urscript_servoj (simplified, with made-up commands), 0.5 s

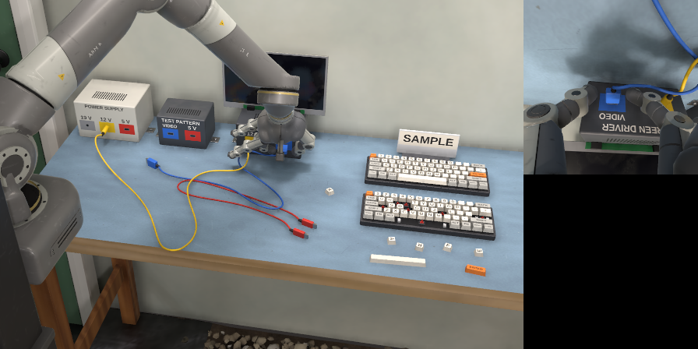R joints 25 56 -19 89 -96 -41 -1, 672 -362 869, 49 5 -87, -11 99 -1, 39, tips 0 -31 175, 30 126 155, 0 32 177, -30 126 156. Torso joints 814. Camera -733 -652 1822, 79 20 -58, 24 -97 0
servoj([0.4292, 0.9691, -0.3383, 1.5494, -1.6681, -0.7088, -0.0233])
rq_move(190)
set_thumb([0.000, -0.031, 0.175])
set_index([0.030, 0.126, 0.155])
set_middle([0.000, 0.032, 0.177])
set_ring([-0.030, 0.126, 0.156])
set_torso([0.814])

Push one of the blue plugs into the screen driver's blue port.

servoj([0.4361, 0.9521, -0.3338, 1.5926, -1.6468, -0.6925, -0.0637])
rq_move(188)
set_thumb([0.000, -0.031, 0.176])
set_middle([0.000, 0.033, 0.178])
set_ring([-0.030, 0.128, 0.154])
